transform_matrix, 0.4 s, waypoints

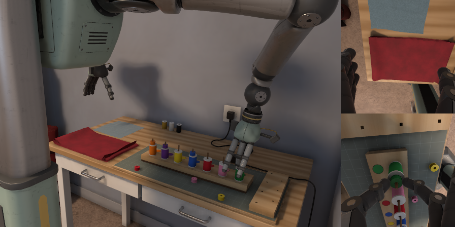R 399 -402 100, -5 10 -99, -100 -2 5, 18, tips 0 -22 145, 23 91 139, 0 14 147, -23 90 139. L 480 318 213, 0 0 -100, 0 -100 0, 126, tips 0 76 145, 23 -74 147, 0 -74 147, -23 -74 147. Base. Camera -423 -632 501, 82 50 -28, 53 -85 3
right matrix: 0.015 -0.999 -0.051 0.399 -0.994 -0.020 0.103 -0.402 -0.104 0.049 -0.993 0.100; gripper: 0.018; thumb: 0.000 -0.022 0.145; index: 0.023 0.091 0.139; middle: 0.000 0.014 0.147; ring: -0.023 0.090 0.139
left matrix: 1.000 0.000 -0.003 0.480 0.000 -1.000 0.001 0.318 -0.003 -0.001 -1.000 0.213; gripper: 0.126; thumb: 0.000 0.076 0.145; index: 0.023 -0.074 0.147; middle: 0.000 -0.074 0.147; ring: -0.023 -0.074 0.147
base: 0.000 0.000 0.000

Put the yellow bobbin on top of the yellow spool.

right matrix: 0.013 -0.999 -0.049 0.395 -0.995 -0.018 0.101 -0.401 -0.102 0.047 -0.994 0.125; gripper: 0.029; thumb: 0.000 -0.028 0.145; index: 0.023 0.095 0.137; middle: 0.000 0.023 0.147; ring: -0.023 0.094 0.136
left matrix: 1.000 0.000 -0.002 0.480 0.000 -1.000 0.001 0.319 -0.002 -0.001 -1.000 0.213
base: 0.001 0.000 0.000
